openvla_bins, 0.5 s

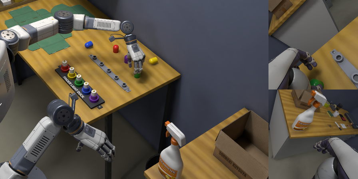R -136 215 1348, -5 73 68, 99 12 -5, 96, tips 15 -12 123, 21 106 124, 4 106 125, -13 107 122, -28 104 102. L -4 -110 2046, -5 73 68, -54 -59 60, 44, tips 15 -17 124, 23 -76 126, 6 -76 125, -10 -40 66, -21 -39 59. Base. Camera 1393, 5 -73 -69

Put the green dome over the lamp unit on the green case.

128 128 128 128 128 128 255 128 128 128 128 128 128 128 128 128 128 128 128 128 128 128 140 126 143 129 118 119 118 128 128 128 128 128 128 128 128 128 128 128 128 128 128 128 128 128 128
